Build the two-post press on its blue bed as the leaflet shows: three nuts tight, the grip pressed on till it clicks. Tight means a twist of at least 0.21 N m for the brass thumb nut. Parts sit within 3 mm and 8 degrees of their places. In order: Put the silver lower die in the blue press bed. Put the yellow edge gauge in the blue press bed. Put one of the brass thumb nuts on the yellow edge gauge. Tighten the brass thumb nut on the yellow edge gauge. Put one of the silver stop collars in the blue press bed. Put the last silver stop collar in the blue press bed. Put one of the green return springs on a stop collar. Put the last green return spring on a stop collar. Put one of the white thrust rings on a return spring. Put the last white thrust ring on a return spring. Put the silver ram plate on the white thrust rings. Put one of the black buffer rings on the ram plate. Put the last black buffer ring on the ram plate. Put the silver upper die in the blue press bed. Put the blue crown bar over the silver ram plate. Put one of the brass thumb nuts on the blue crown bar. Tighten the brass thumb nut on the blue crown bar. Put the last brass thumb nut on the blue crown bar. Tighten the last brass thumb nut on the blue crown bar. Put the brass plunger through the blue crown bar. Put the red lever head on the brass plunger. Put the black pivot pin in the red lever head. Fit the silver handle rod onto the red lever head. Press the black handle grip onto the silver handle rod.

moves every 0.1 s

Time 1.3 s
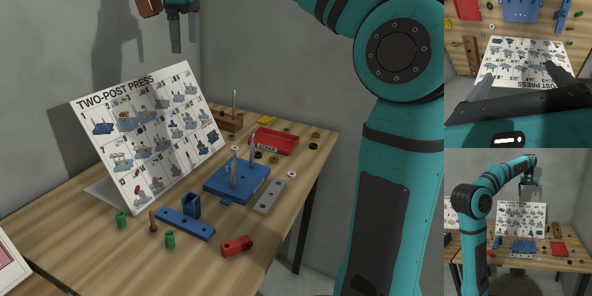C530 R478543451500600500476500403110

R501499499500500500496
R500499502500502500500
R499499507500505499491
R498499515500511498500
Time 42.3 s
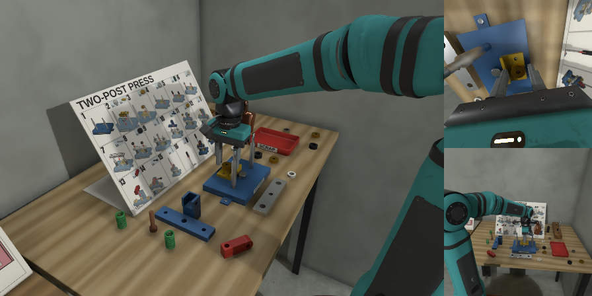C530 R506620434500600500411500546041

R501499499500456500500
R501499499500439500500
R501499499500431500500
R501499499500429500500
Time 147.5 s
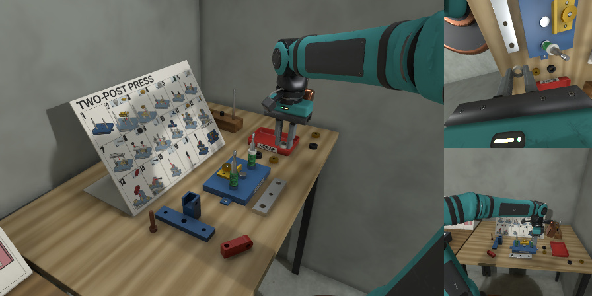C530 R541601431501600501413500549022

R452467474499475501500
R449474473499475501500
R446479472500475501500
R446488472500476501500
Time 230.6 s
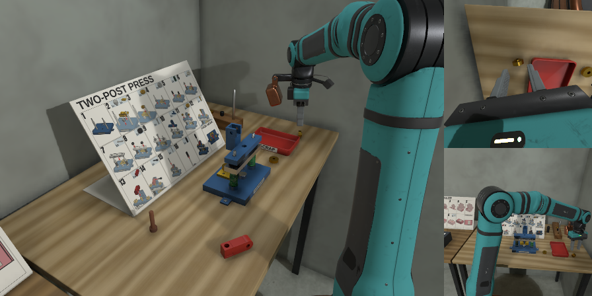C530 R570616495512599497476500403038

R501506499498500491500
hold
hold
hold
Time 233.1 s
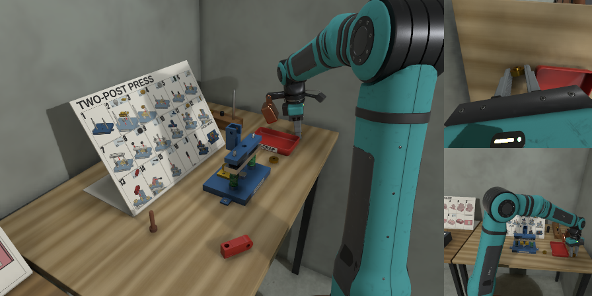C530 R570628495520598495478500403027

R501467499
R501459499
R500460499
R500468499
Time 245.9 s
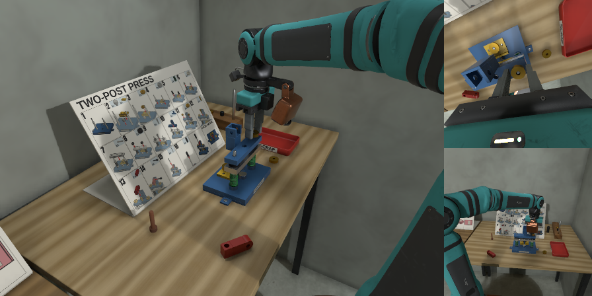C530 R523599440500600500554500584033

R501499499500426500500
R501499499500425500500
R501499499500425500500
R501499499500425500500
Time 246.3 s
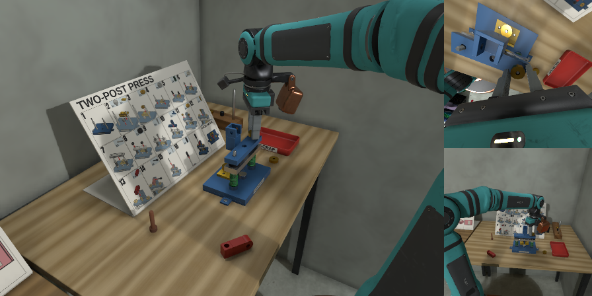C530 R523599440500600500477500597033

R501499499500425500500
R501499499501425501500
R501499499501425501500
R501498499501425501500
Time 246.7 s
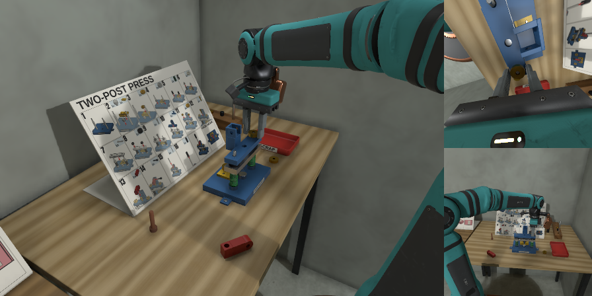C530 R523599440500600500413500549033

R501498499500425500500
R500498499500425500500
R500499499500425500500
R500499499500425500500
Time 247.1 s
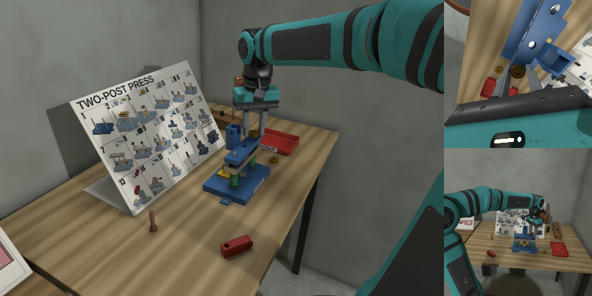C530 R523599440500600500405500470033

R501499499500425500500
R501499499500425501500
R501499499500425501500
R501499499500425501500
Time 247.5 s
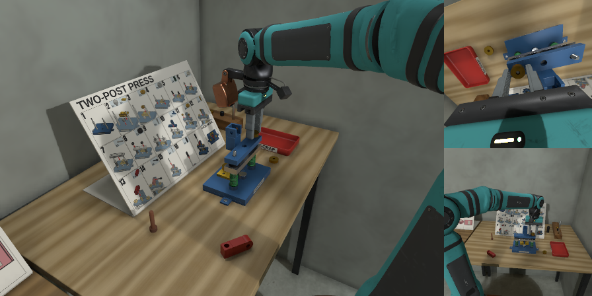C530 R523599440500600500457500410033

R501499499500425500500
R501499499500425500500
R501499499500425500500
R501499499500428500486
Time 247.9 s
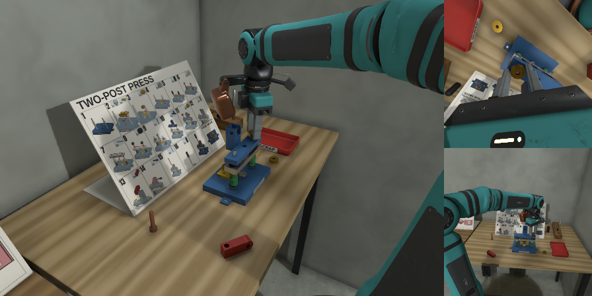C530 R523599440500600500527500404033

R501499499500448500500
R500499499500475500500
R500499499500511500500
R500499499500540500500
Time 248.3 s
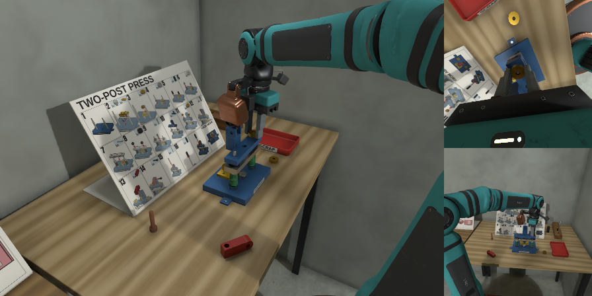C530 R523599440500600500571500430027

R501499499500559500500
R501499499500567500500
R501499499500570500500
R501499499500571500500
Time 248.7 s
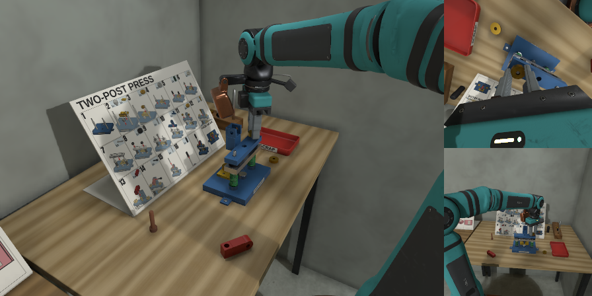C530 R523599440500600500510500400027

R500499499500571500500
R500499499500571500500
R500499499500571500500
R500499499500571500500
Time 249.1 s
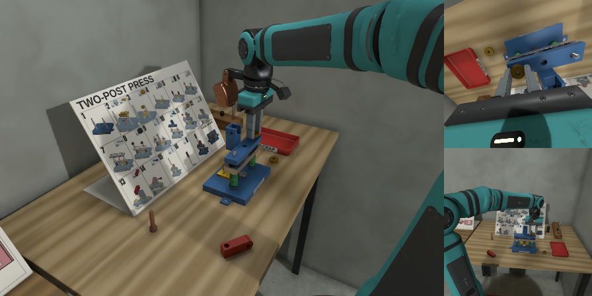C530 R523599440500600500437500422027

R501499499500571500500
R501499499500570500500
R501499499500570500500
R501499499500571500500
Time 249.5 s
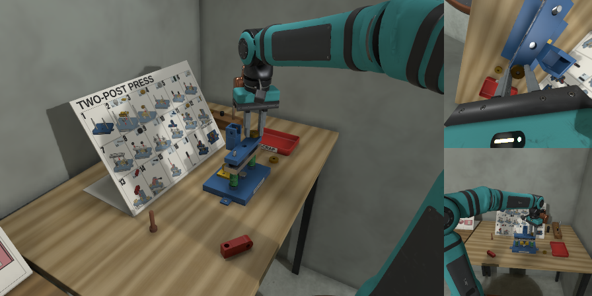C530 R523599440500600500402500478027

R500499499500571500500
R500499499500571500500
R500499499500571500500
R500499499500571500500
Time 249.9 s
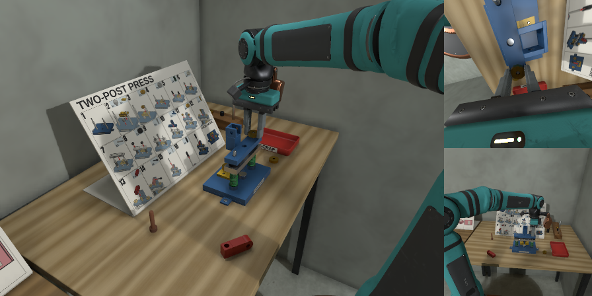C530 R523599440500600500420500561027

R501499499500571500500
R501499499500571500500
R501499499500571500500
R501499499500571500500
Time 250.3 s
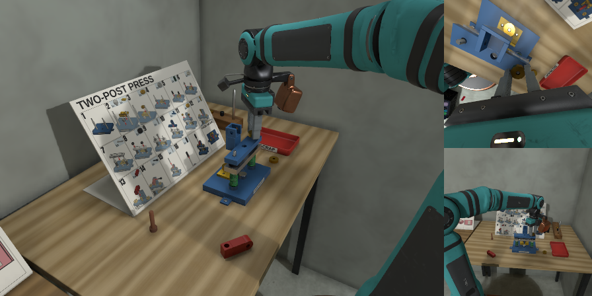C530 R523599440500600500486500599027

R500499499500571500500
R500499499500567500500
R500499499500549500500
R500499499500528500500
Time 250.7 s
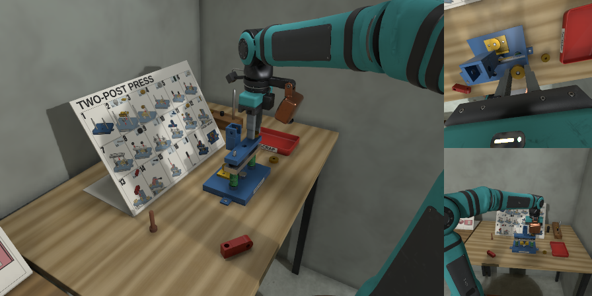C530 R523599440500600500555500584027

hold
hold
hold
hold
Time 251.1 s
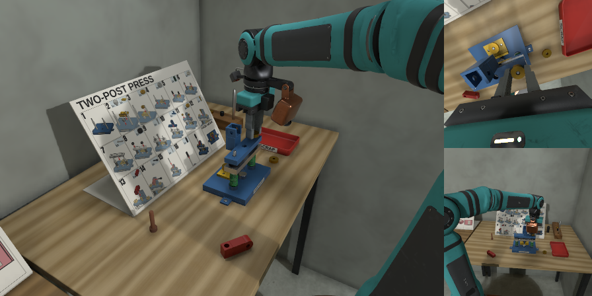C530 R523599440500600500563500578027

R501498499500499500514
R501498499500494500506
R501499499500476500500
R501499499500455500500
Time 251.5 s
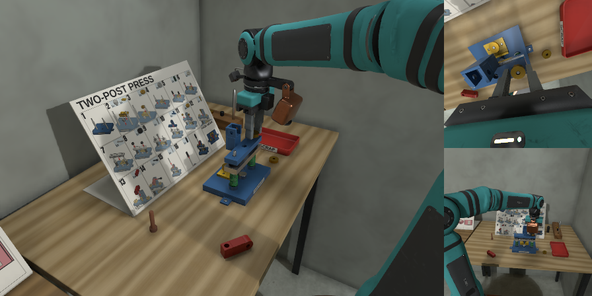C530 R523599440500600500558500582033

R501499499500439500500
R501499499500432500500
R500499499500429500500
R500499499500428500500
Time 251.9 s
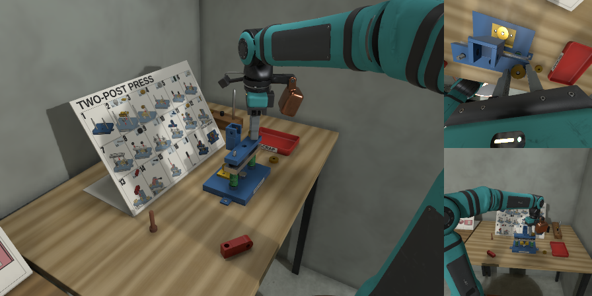C530 R523599440500600500493500600033

R500499499500428501500
R501499499500428501500
R501499499500428501500
R501499499501428500500
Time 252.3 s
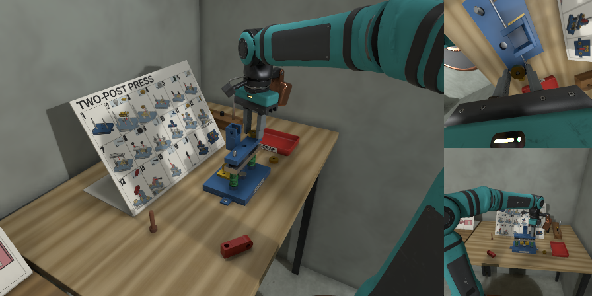C530 R523599440500600499424500565033

R501498499501428500500
R501498499501428500500
R501498499500428501500
R501499499500428501500
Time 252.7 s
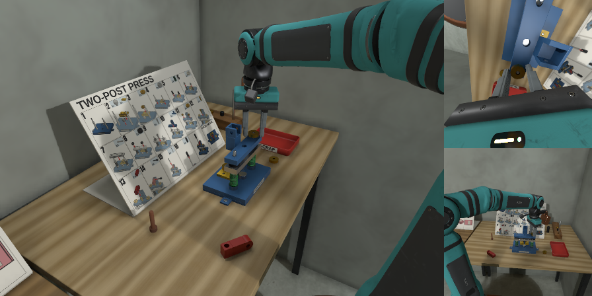C530 R523599440500600500400500502033

R501499500500428501500
R501499499500428500500
R501499499500428500500
R501499499500428500500
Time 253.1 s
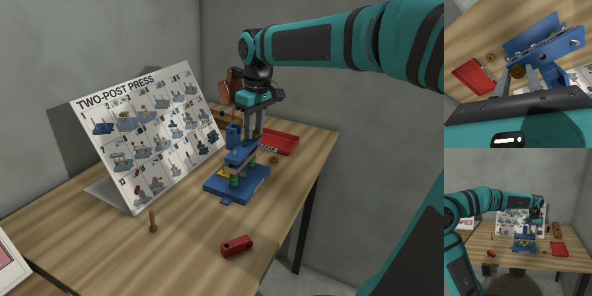C530 R523599440500600500435500424033

R500499499500428500500
R500499499500428500500
R500499499500428500500
R501499499500428500500
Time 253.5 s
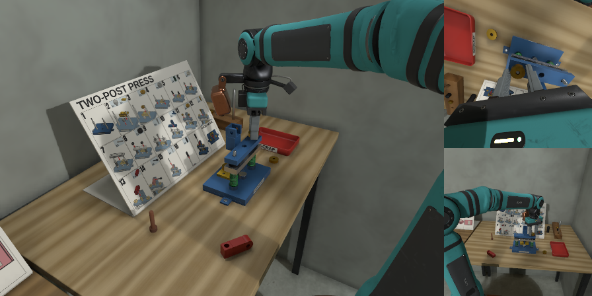C530 R523599440500600500508500400033

R501499500500427500500
R501499500500431500486
R501499499500450500500
R501499499500476500500
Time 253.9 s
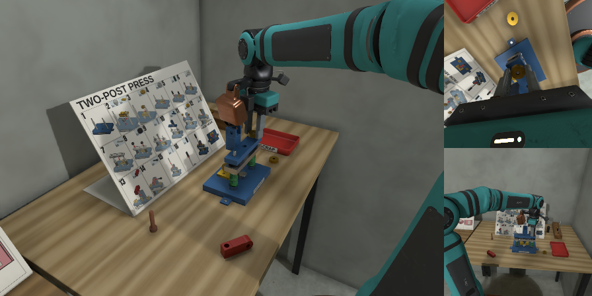C530 R523599440500600500569500427029

R501499499499512500500
R501499499499541500500
R501499499500561500500
R501499499500569500500
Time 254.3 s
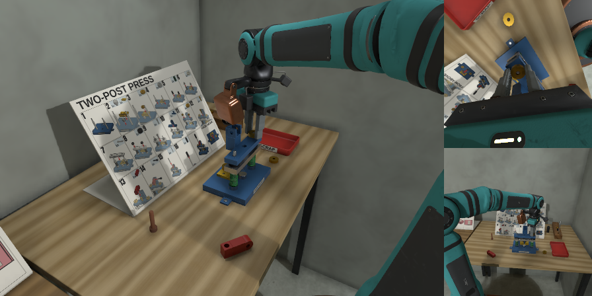C530 R523599440500600500553500415028

R501499499500571500500
R501499499500572500500
R501499499500572500500
R501499499500572500500
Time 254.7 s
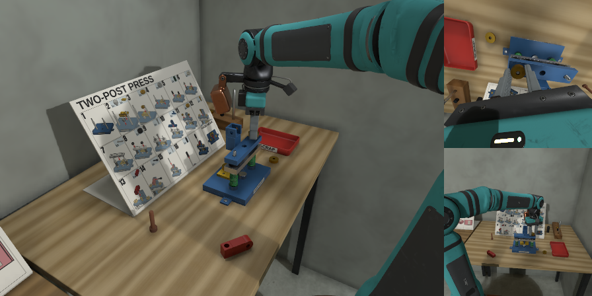C530 R523599440500600500478500403028

R501499499500572500500
R501499499500572500500
R501499499500572500500
R501499499500572500500
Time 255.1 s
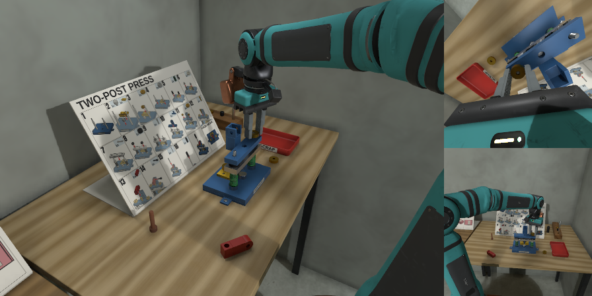C530 R523599440500600500415500447028

R501499499500572500500
R500499499500572500500
R500499499500572500500
R500499499500572500500
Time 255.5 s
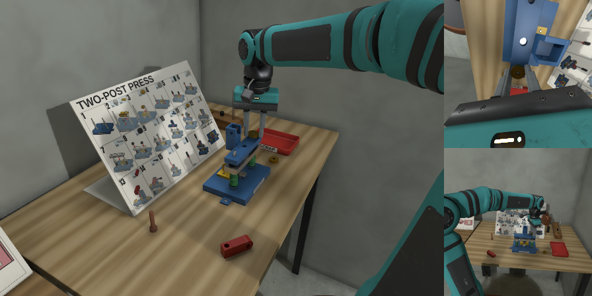C530 R523599440500600500403500522028

R500499499500572500500
R501499499500572500500
R501499499500572500500
R501499499500573500500
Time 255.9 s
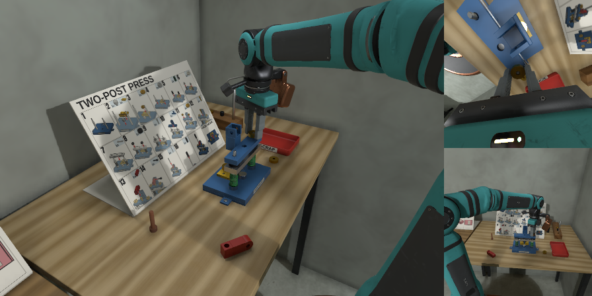C530 R524599440500600500447500585028

R500499499500573500500
R500499499500573500500
R500499499500572500500
R500499499500568500500
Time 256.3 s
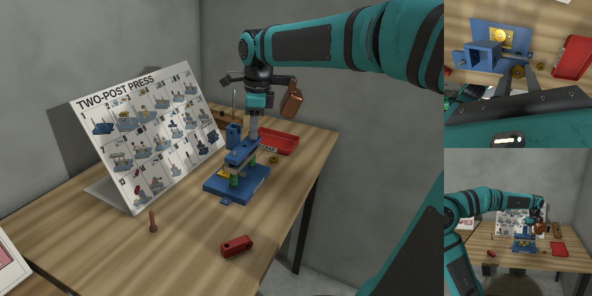C530 R524599440500600500523500597028

R500499499500550500500
R500499499500529500500
hold
hold
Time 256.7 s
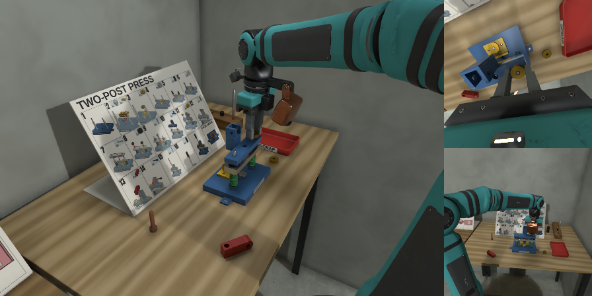C530 R524599440500600500562500578028

hold
hold
R500499499500499500515
R500499499500494500504
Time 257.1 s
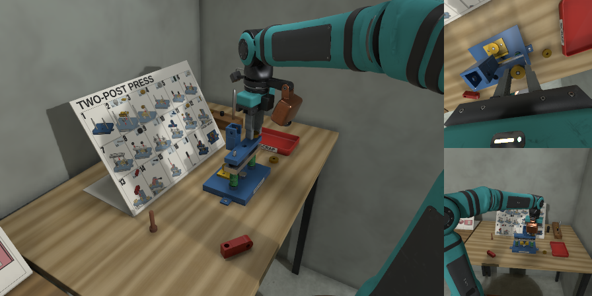C530 R523599440500600500563500578039

R501499500500476500500
R501498500500454500500
R501498499500438500500
R501499499500430500500
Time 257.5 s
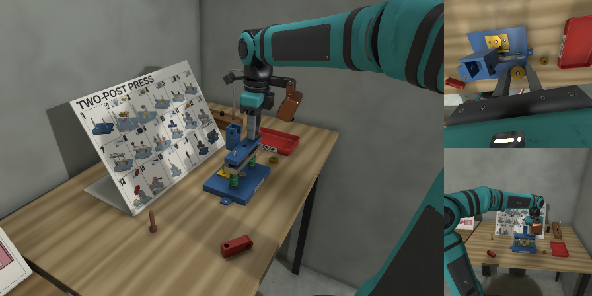C530 R523599440500600500530500595032

R501499499500428500500
R501499499500427500500
R501499499500427501500
R501499499501427501500
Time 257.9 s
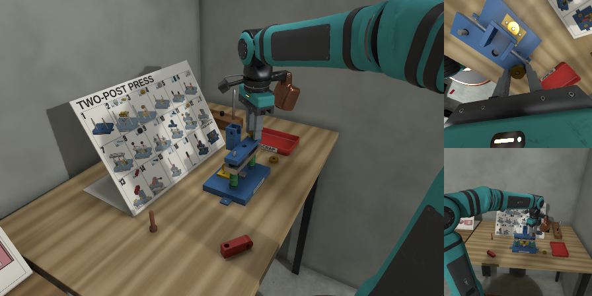C530 R523599440500600499453501588032

R501499499501427501500
R501499499501427500500
R500498499500427500500
R500498499500427500500
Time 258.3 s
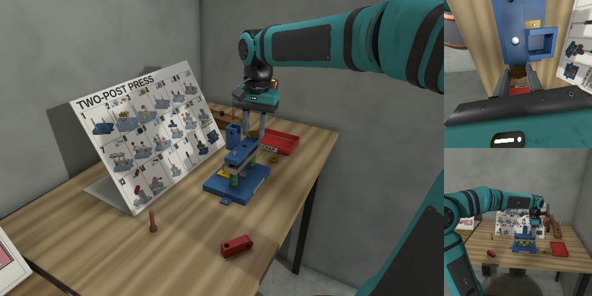C530 R524599440500600500407500538032

R501499499500426500500
R501499499500426501500
R501499499500427501500
R501499499500427501500
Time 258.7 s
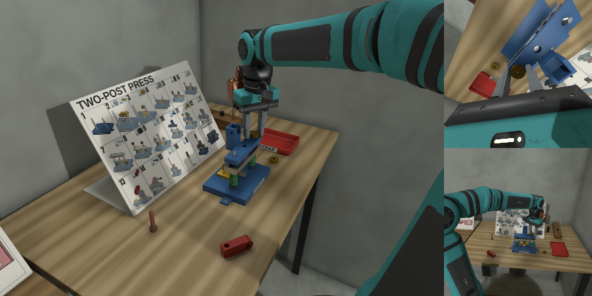C530 R523599440500600500413500451032

R501499499500427500500
R501499499500427500500
R501499499500427500500
R500499499500427500500
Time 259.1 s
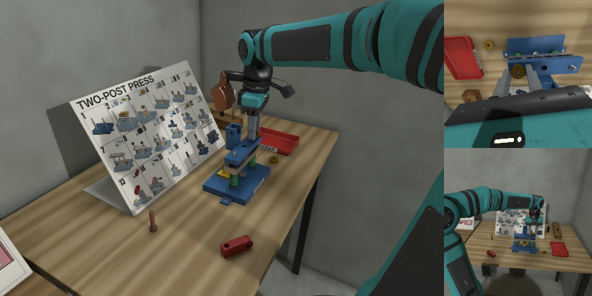C530 R523599440500600500465500406032

R501499499500427501500
R500498499500427500500
R501498499500427500500
R501498499500430500486
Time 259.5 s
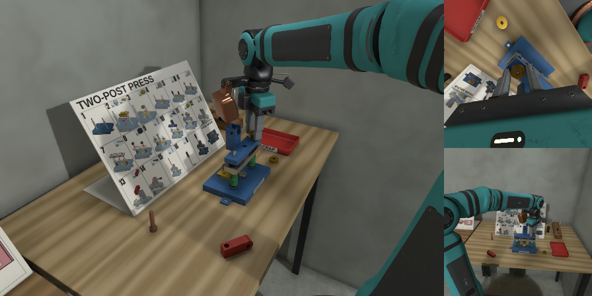C530 R523599440500600500551500414032

R501499499500449500500
R501499499500476500500
R501499500500512500500
R501499500500542500500
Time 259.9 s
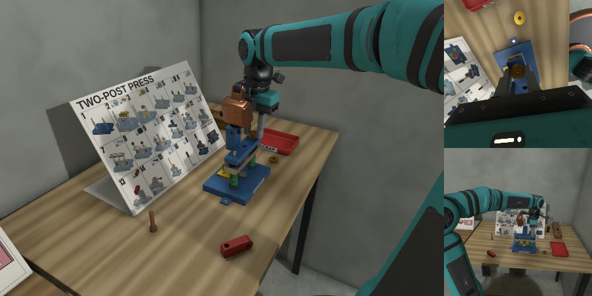C530 R523599440500600500580500440028

R501499500500561500500
R501499500500570500500
R501499499500573500500
R501499499500574500500
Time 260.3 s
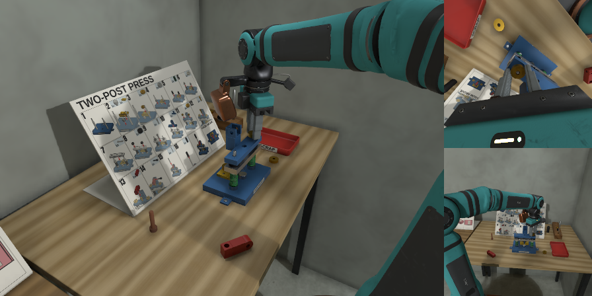C530 R523599440500600500523500403028

R501499499500574500500
R501499499500573500500
R501499499500573500500
R501499499500573500500
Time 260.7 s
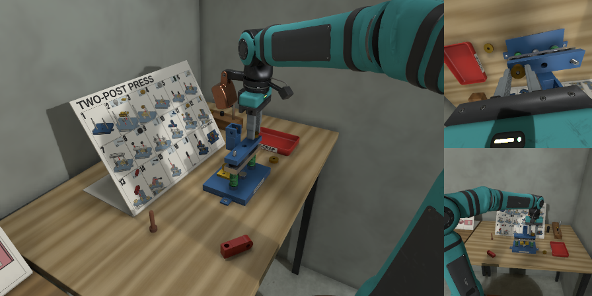C530 R523599440500600500446500416028

R501499499500573500500
R501499499500573500500
R501499499500573500500
R501499499500574500500
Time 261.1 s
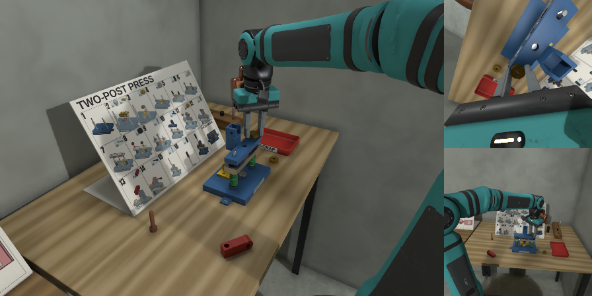C530 R523599440500600500402500480028

R501499499500574500500
R500499499500573500500
R500499499500573500500
R500499499500573500500
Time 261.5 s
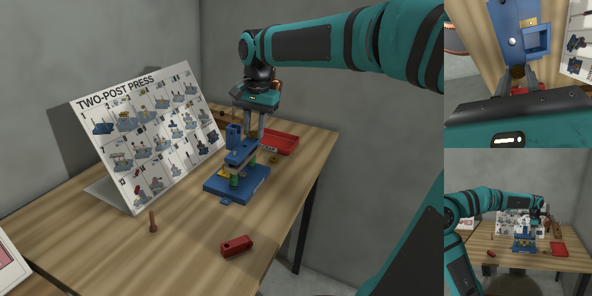C530 R524599440500600500417500556028

R500499499500573500500
R500499499500573500500
R500499499500573500500
R500499499500574500500
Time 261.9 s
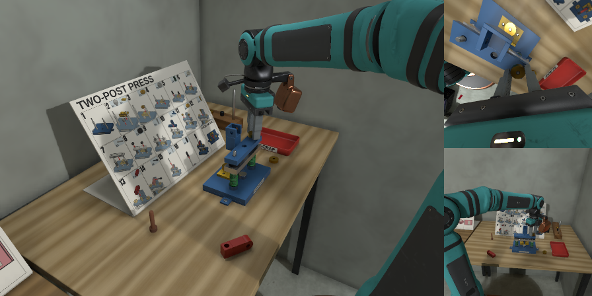C530 R524599440500600500482500598028

R500499499500574500500
R500499499500570500500
R500499499500551500500
R500499499500529500500
